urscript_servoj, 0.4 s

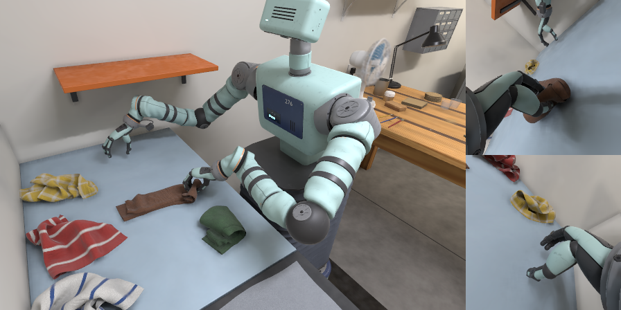R joints 26 38 8 104 60 -89 35, 564 -379 840, 14 0 -99, 99 0 14, 53, tips 12 7 104, 18 72 105, 3 72 105. L joints 67 37 -78 124 31 -76 91, 412 -56 824, 22 -21 -95, -70 65 -30, 9, tips 13 -31 103, 17 -52 104, 3 -53 105. Torso joints 190. Base. Camera 727 594 1414, -49 -69 -53, -83 56 3
servoj([0.4486, 0.6698, 0.1465, 1.8075, 1.0411, -1.5573, 0.6143]) # right
rq_move(88) # right
set_thumb([0.012, 0.007, 0.104]) # right
set_index([0.018, 0.072, 0.105]) # right
set_middle([0.003, 0.072, 0.105]) # right
servoj([1.1767, 0.6381, -1.3664, 2.1703, 0.5436, -1.3198, 1.5945]) # left
rq_move(227) # left
set_thumb([0.013, -0.031, 0.103]) # left
set_index([0.017, -0.052, 0.104]) # left
set_middle([0.003, -0.053, 0.105]) # left
set_torso([0.190])
set_base([0.000, 0.000, 0.0000])

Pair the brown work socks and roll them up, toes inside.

set_thumb([0.012, 0.006, 0.104]) # right
servoj([1.2934, 0.6000, -1.3195, 2.1939, 0.9744, -1.5732, 1.6788]) # left
rq_move(254) # left
set_thumb([0.014, -0.038, 0.101]) # left
set_index([0.017, -0.045, 0.102]) # left
set_middle([0.003, -0.050, 0.104]) # left
set_base([0.000, 0.000, -0.0001])
